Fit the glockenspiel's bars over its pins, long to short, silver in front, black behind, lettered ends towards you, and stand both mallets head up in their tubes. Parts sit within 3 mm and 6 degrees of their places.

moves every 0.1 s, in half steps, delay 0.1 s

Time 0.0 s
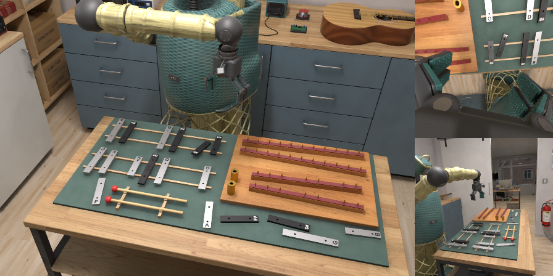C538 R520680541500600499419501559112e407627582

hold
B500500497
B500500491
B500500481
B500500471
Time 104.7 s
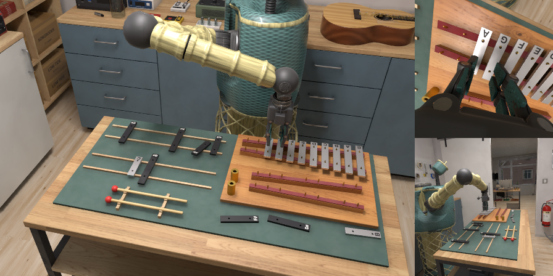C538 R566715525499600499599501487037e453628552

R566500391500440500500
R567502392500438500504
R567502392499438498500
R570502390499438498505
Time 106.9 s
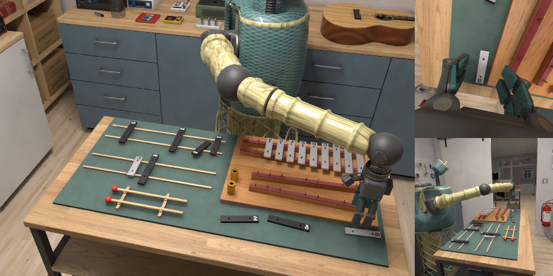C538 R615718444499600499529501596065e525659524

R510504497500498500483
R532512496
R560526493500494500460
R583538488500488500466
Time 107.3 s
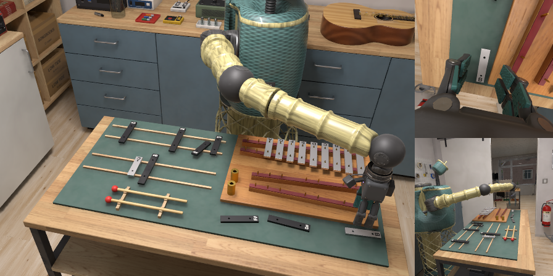C538 R617719444499600500528501596050e529661524

R591544484500486500472
R585542486498486501500
R563538490497490500500
R535538494
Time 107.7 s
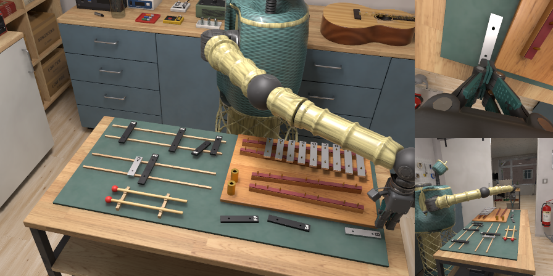C538 R635728441499600501519500598000e553670528

R515538496
R507534500
R506524501
R503512500
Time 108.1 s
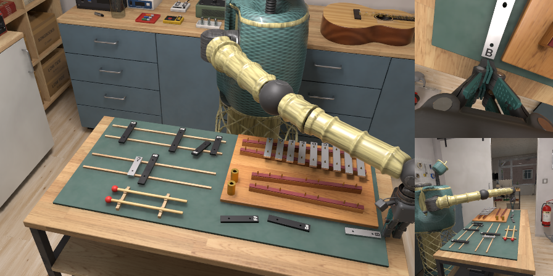C538 R640736440499600500518500598000e561676530

R498504501
R493500500
R490498500500496500500
R486500498500490500500
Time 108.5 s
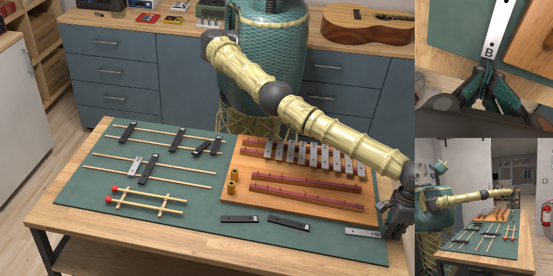C538 R640738440499600499517501598000e560677530

R485500496500486500500
R481500494500484500500
R484500495500482500500
R485500496500482500500
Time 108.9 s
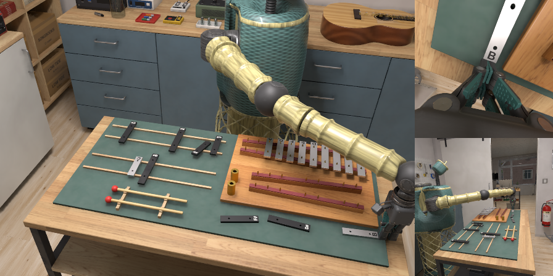C538 R637738439499600499508501600000e556676528

R489500498500486500500
R496500498
R504488499
R504468502
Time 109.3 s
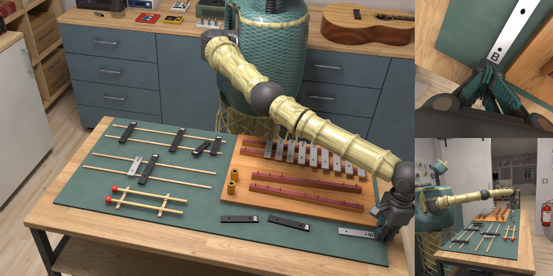C538 R634738438500600499498501600000e554676528

R481450504500506500530
R447442510500518500500
R427446512500526500540
R428456514500528500539
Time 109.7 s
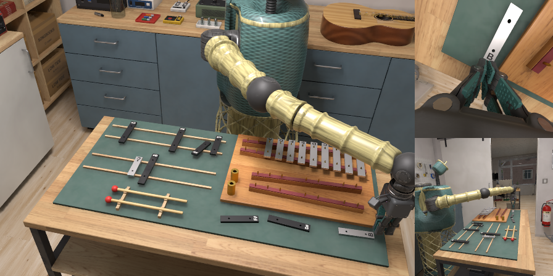C538 R630729440499600499504501600014e547670526

R442468513503522500525
R457478510503514500500
R472488506
R486494501
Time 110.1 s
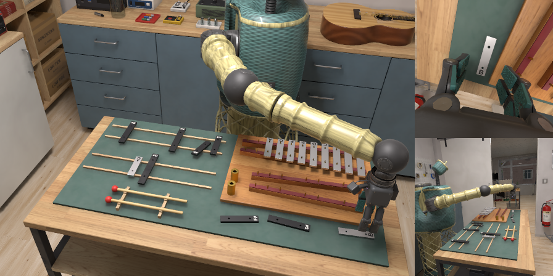C538 R617722442499600499520501598065e530663524

hold
R500500500
hold
R498512501500500500471
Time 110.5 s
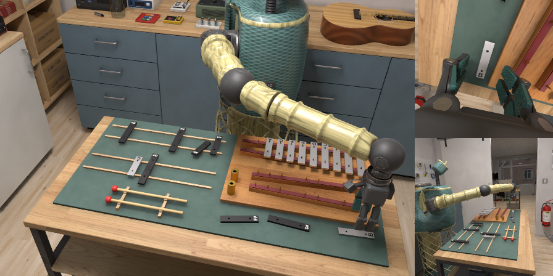C538 R616721442499600499520501598065e528662524

R497532500500498500500
R500552500500496500467
R500562500
R500558500500498500500
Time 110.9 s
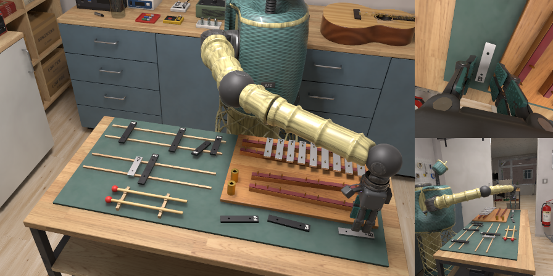C538 R615727442499600499519501598031e527665523

R500544500
R500526500
R501510502
R500502503500500500483
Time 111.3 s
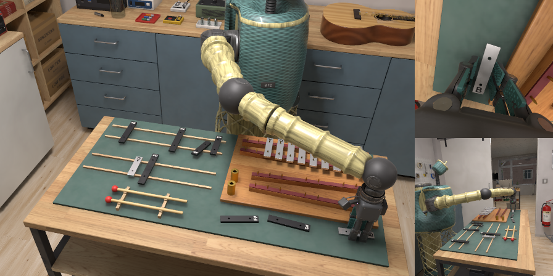C538 R615737442499600500518501598031e527670523

hold
R500502503500500500500
hold
hold
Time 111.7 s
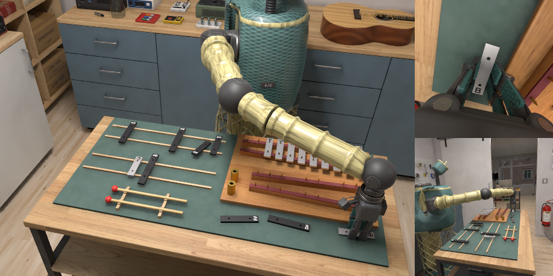C538 R615737442500600499518501598023e527670523

hold
hold
R501476502
R500444503
R493408510500496500500
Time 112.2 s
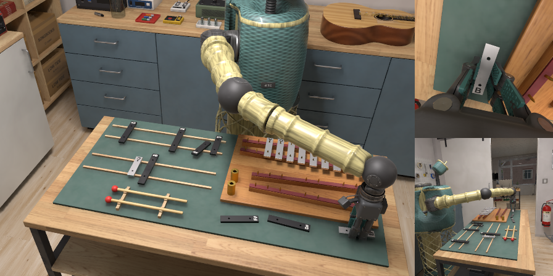C538 R615734442499600500518501598023e527669523

R484394525500488500500
R460416557500474500500
R437448590502458499500
R422476606503448500500
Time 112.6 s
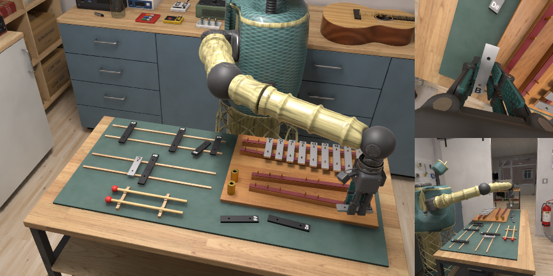C538 R609716451499600498504502600023e517658524

R421490612503444500500
R424496612503442500500
R422496613506442501500
R420498613506442501500
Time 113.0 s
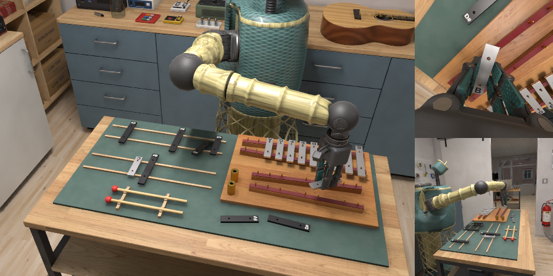C538 R593713475500600497463503593023e488652528

R418500611503442500500
R420498613503442500500
R422496613504442502500
R422496613504442502500e405512544
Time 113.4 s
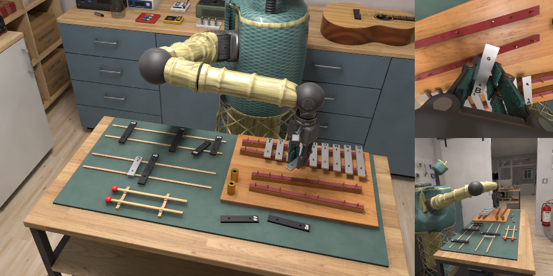C538 R576713499501600498428502569023e464651536

R422498613503442500500e408518547
R421498612503446500500e408516551
R426502608503452500500
R440518590504468502500
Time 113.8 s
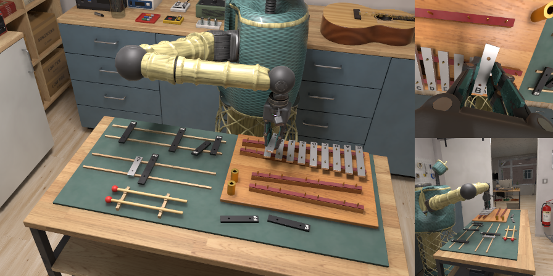C538 R559712523501600498406502534023e443653547

R455538566504484502500
R475548536
R491542514
R500524503
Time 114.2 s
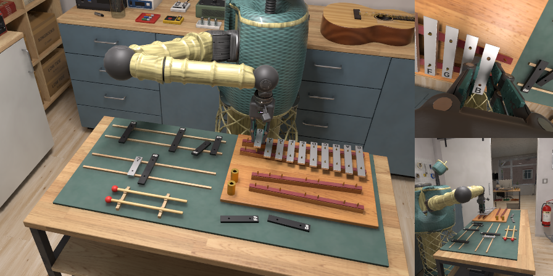C538 R551720535501600499403501523023e432657554

hold
hold
hold
R502504499
R500508500
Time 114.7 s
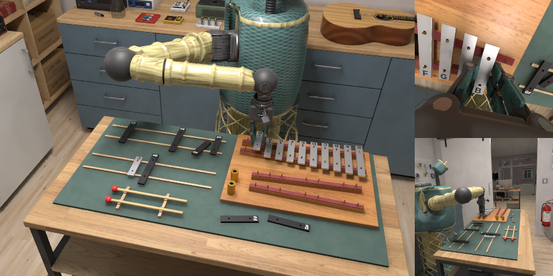C538 R551722536501600500403501524023e432659554

R500512500
R500514500
R500516500e500514497
R500518500e496516498
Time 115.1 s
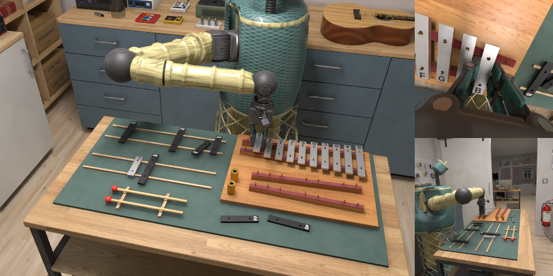C538 R550724535501600500403501524023e432660553

R500514500e499510498
R501510502e499506498
hold
hold
